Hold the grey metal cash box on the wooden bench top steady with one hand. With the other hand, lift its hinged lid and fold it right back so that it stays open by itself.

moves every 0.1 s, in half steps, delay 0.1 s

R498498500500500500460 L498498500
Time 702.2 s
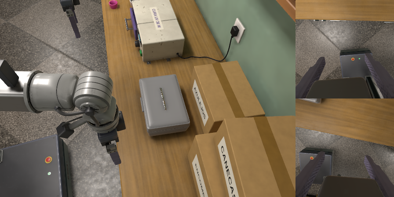C556 R476641307500600500530500405080e451578308 L427641428500600500530500405080e403578422

R502498508502496498460 L508498494502500496500
R508498520506492492460 L524498483502502488500
R515496538512484486500 L543496469504502480500
R519492554516478482460 L559492455507504472500
R519490564518476480460 L569486446509504468500
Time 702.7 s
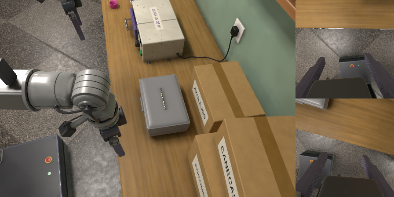C556 R479640315508599508540504409061e449578310 L436640422513599503528500404080e403578415

R520486566518476480460 L571482444507504468500
R518484568517474478460 L571478442507504466500
R516480568517474478460 L569472444507504466500
R512478570517474478466 L567468442507504466500
R508474570517474478500 L565464441507504466500
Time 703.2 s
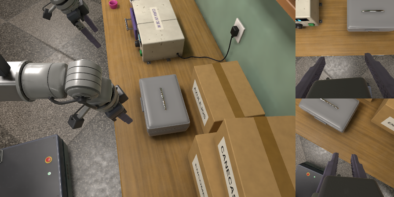C556 R484637332523593527561507421016e444578315 L455635407542590509524499403080e403578400

R504472570517474478500 L563460441507504466500
R502470570520474480500 L563456439507506466500
R498468570520474480500 L559452439507506466500
R496464570519474478500 L557448439507504466500
R492464568517476478500 L551448441507504468500
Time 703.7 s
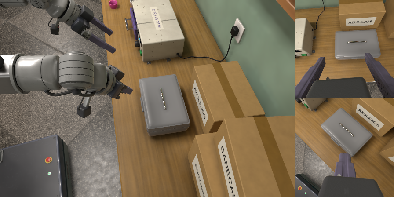C556 R484629351531582548580505440000e439578319 L472624391568573513520499402080e404578384

R489466562516478482500 L543450443507504470500
R489470548514482486500 L533456453505504476500
R489476536510486488500 L525464463504502482500
R493484522506490492500 L514478482502500488500
L504488492
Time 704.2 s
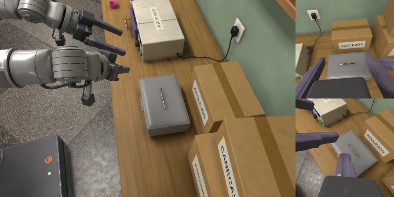C556 R482623362533572561588500453000e436578322 L480614379580558514518500402080e405578374

hold
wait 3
R498500502 L498500502
R498504502e498506500 L498504502e500506500
R498512502e498514500 L498512502e500514500
R498520500e498524498 L498520500e500524500
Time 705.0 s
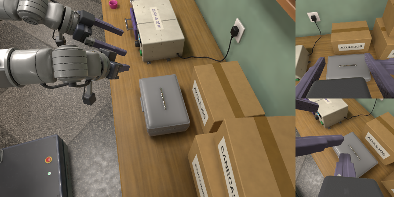C556 R482624363533572561588500453000e437579322 L480615379581557514518500402080e405579374

R498526500e498530500 L498528500e500530500
R498534500e498536500 L498534500e500536500
R498540500e500540500 L498540502e500540500
R498546502e500544502 L498546502e502544500
R498552502e502546504 L498552500e504546500
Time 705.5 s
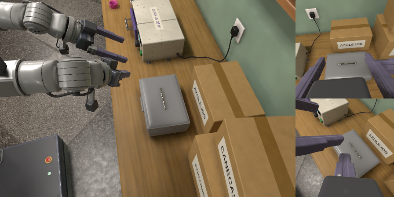C556 R482633363533572561588500453000e437589322 L480624379581557514518500402080e405589374

R498554502e502546506 L500554500e506546500
R498552500e502544502 L500552500e504544500
R498550500e500546502 L498550502e502546500
R498550500e500544502 L498550500e500544500
R498550500e500544500 L498548500e500544500
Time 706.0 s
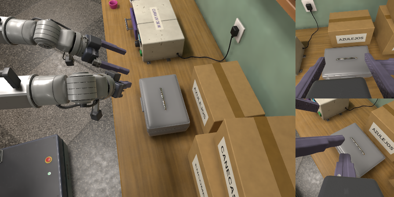C556 R482646363532573560588500453000e437602323 L480637379580559514518500402080e405602374

R498548500e500546500 L498548500e500546500
R500548500e500546500 L498548502e500546500
R498548500e500546500 L498548502e500546500
R498548500e500544502 L498548500e500544500
R498550500e500546502 L498548500e500546500
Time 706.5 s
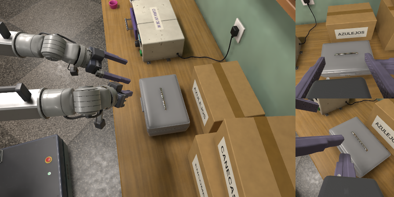C556 R482659363532573561588500453000e437614323 L480650379580558514518500402080e405614374

R500550502e502546502 L498550500e502546500
R498550502e502544502 L498550502e502544500
R498552502e500546502 L498550502e502546500
R498552500e500546502 L498550500e502546500
R498548500e500546500 L498546500e500546500
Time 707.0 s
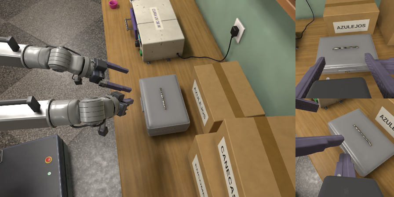C556 R482672363532573560588500453000e437627323 L480662379580559514518500402080e405627374

R498548500e500546498 L498546500e500546500
R498548500e500546500 L498548500e502546500
R500548500e500544500 L500548500e502544500
R500550500e502544502 L500550500e504544500
R498550500e500546502 L498550502e502546500
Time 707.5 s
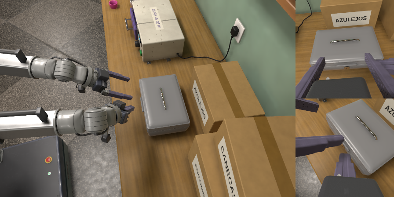C556 R482682363532573560588500453000e437637323 L480673379580558514518499402080e405637374

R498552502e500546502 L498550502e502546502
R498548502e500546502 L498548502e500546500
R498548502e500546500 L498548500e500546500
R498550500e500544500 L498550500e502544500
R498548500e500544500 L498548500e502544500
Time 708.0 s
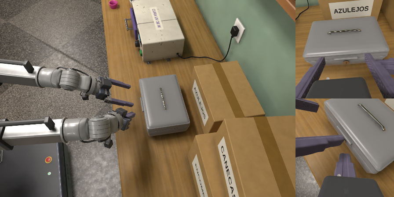C556 R482696363532573560588500453000e437652323 L480687379580558514518499402080e405652374

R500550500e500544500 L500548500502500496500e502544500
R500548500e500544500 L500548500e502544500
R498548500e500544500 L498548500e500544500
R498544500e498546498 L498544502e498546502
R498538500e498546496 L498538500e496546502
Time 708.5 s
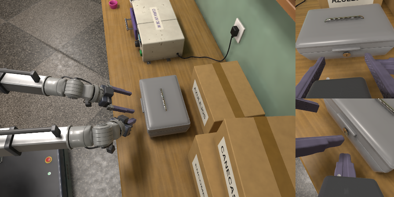C556 R482709363532573561588500453000e437664323 L480700379580558514518500402080e405664374

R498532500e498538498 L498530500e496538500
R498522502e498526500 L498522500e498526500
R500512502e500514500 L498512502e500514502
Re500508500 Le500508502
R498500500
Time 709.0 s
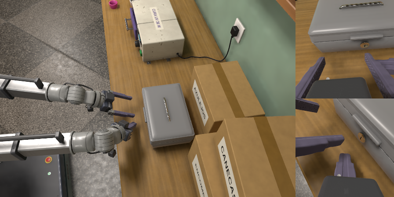C556 R482716363533572562588500453000e437671322 L480706379581557514518500402080e404671374

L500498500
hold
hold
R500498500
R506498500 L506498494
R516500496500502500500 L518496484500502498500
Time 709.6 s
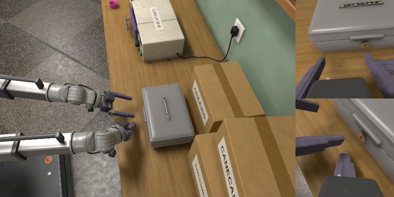C556 R482716363533572561588500453000e437670322 L480707379581557514518500402080e405670373

R526502479498502500500 L531496463
R533500465498502500500 L537496447500502498500
R529500469498502502500 L535496451
R524500485 L527496469500502500500
R516500504 L520496488
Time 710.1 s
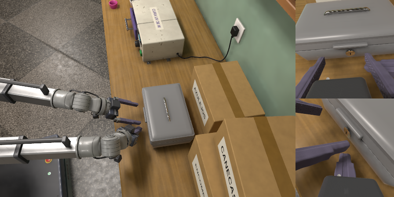C556 R489717357533573560588500452000e444671318 L489706369582556513516500401080e414671365

R512500514498500500500 L516496498
R510500516496500500500 L512496504
R510500514 L510496504
R508498510 L508496502
L506498502
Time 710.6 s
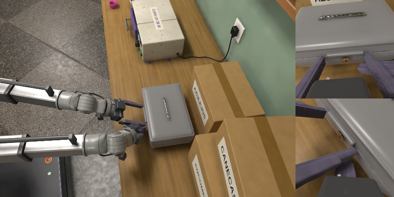C556 R493717360533574559588500452000e448670321 L493706368582556513515500401080e417670365

R500498502
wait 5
L498496502
hold
hold
hold
R502498500
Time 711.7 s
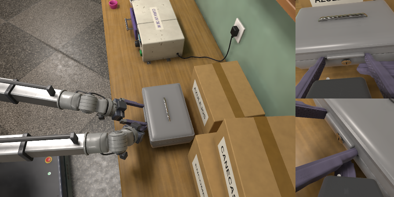C556 R493717360533574559588500452000e448670322 L493706369582556513516500401080e418670365

R502498502 L500498500500500500479
R502498502
hold
hold
hold
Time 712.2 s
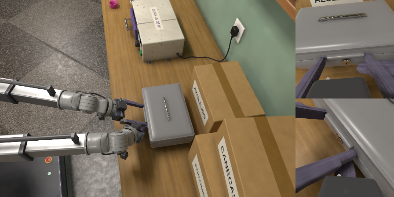C556 R494717360533574559588500452000e448670322 L494706368582556513516500401079e418670365

R500498500500502500500
hold
R504498502500500500500 L498496504
R508498502 L494496504500500498500
R510498502 L494492504500500496500
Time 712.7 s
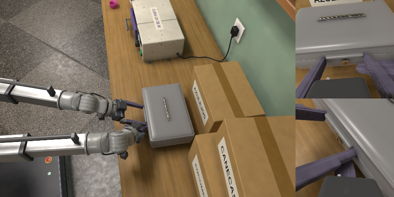C556 R494717360532574559588500452000e449670322 L494706368582556513515500401075e418670365

L494490504
R510498502 L494486502502500494500
L494484502502500492500
R508498502 L496480504502500490500
R506498502 L498476504502500488500
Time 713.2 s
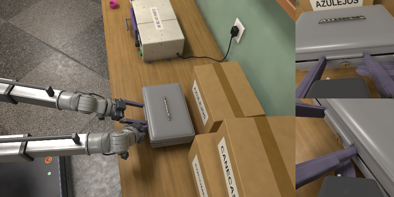C556 R494717360532574559588501452000e449670322 L494703368584552514516500401075e416670365

R504498502 L500472504502500486500
L500468504502500484500
L502470504502500484500
L502472504502502486500
L502478504502502490500
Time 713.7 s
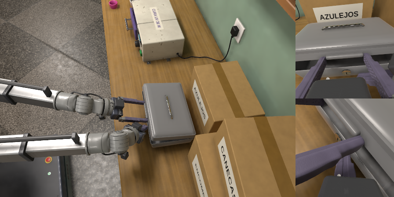C556 R494717360532574559588500452000e449670322 L495697368590542514516500401075e414670364

L500482504502502492500
hold
hold
hold
R498488488506512496526 L498494504500500498500
R495476474512524492500
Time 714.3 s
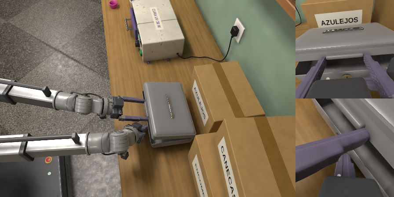C556 R494717360532574559587500451000e448670321 L496695368591539514516500401075e414670364

R493472464514526490500
R493476466510520492500 L496496502
R497478466510518492500
R499478464510518492500 L496496504
R501476464510518492500
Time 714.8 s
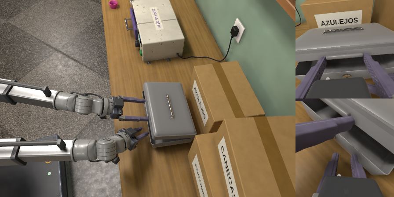C556 R493712351549565558576500435026e436670314 L496695368591539514516500401075e414670364

R503476470508518492500
R503476472508518490500
R505476470508520490500
R511474466508526490500
R519474466508532490500
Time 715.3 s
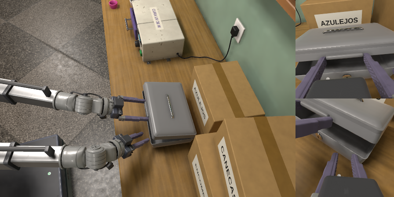C556 R495706342564556552563500423026e429670310 L496695368591539514515500401075e414670365

R525482473506536492500
R530488483502538496500
R534496493500538498500
R536502501498536502500
R536510505498534506500
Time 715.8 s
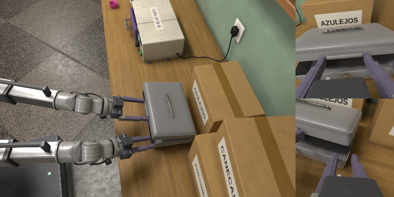C556 R503704337580552530535500406026e429670319 L496695368591539514515500401075e414670365

R536516507498530510500
R534520505496522512500
R528522503496512514474
R518518504498504512500 L496500504500500502500
R510512504498500508500 L496504504
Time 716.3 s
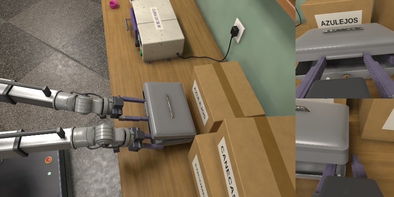C556 R512709338578561513516500401026e439670327 L496695368591539514515500401075e414670365

L496506504500500504500
R500500502 L496508504500498504500
hold
hold
L498498504500500500500
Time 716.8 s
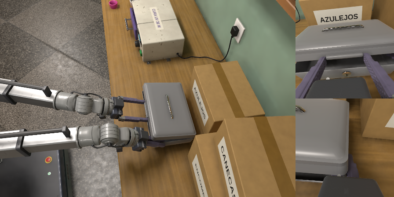C556 R513710338576563513516501401005e440670327 L495697368590542514515500401075e414670365

hold
hold
L498498504500498500510
hold
hold
hold
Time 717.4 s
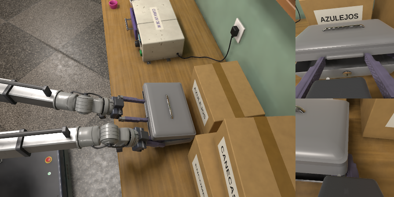C556 R513710338576563513516501401005e440670327 L495697369590542514516500401080e414670365

hold
L502490500500500496500
L504484502500500492500
L506484502
L506488502502500494500
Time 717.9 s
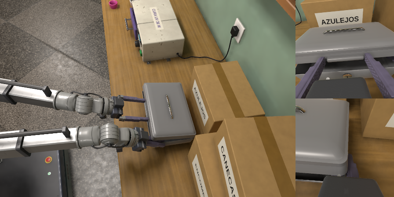C556 R513710338576563513516501401005e440670327 L496695369591539515516500401080e414670365

hold
hold
hold
L498498502500500500479
hold
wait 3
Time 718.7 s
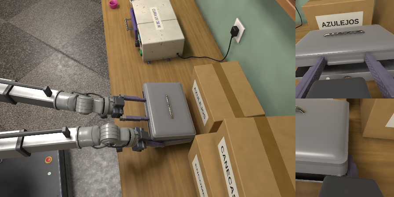C556 R513710338576563513516501401005e440670327 L497694369591538515516500401077e415670365

hold
L500490504500498496500
L502480504502498490500
L508466504502500484500
L512452506503500478500
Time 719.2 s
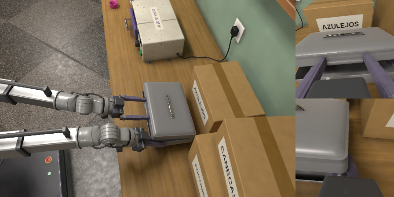C556 R513710338576563513516501401005e440670327 L497691369593533515516500401075e414670365

L520442508503498474500
L526436507505498470500
L534432509505498470500
L542430511505500468500
R496498500 L550432513505500470500
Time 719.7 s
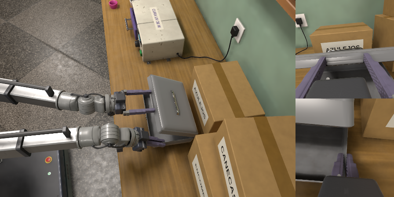C556 R513710338576563514516501401005e441670327 L505676370598509516516500401075e418670365

R494496500498502498500 L558436513503500472500
R490496498 L564440513503502474500
R486494498 L568446510503504476500
R484496496 L570456508502504480500
R482496494496500498500 L574464506502504484500
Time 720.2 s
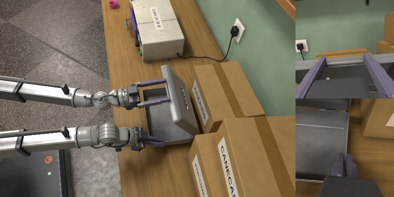C556 R512710339577563514516502401005e439670327 L520662373598487514514500401075e434670368

R480496494 L574472504502504488500
R480496492 L570480504500504492500
R482496492 L564488505500500496500
R484498492 L560494505500498498500
R486498492 L556498505
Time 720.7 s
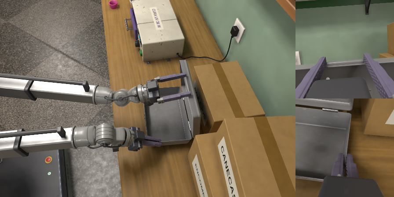C556 R509710339577562514516502401005e436670327 L538657374597479510511500401075e452670371

L548504505
L542506505
L532508505500498504500
L522508505
L512506504
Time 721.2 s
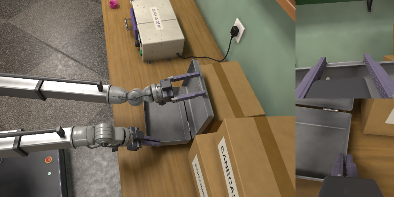C556 R509710339577562513516501401005e436670327 L548658375597480511511500401075e462670371

L506506504
L500504502500498502500
L496504502
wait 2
L498496500500500500500
hold
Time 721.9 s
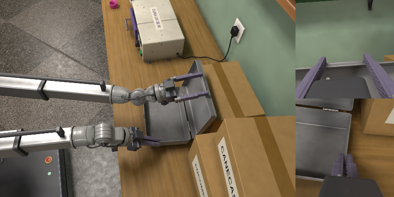C556 R509710339577562513516501401005e435670327 L550658375597480511511500401075e464670371

hold
R494496492
L494496502
L496496500500500500500
hold
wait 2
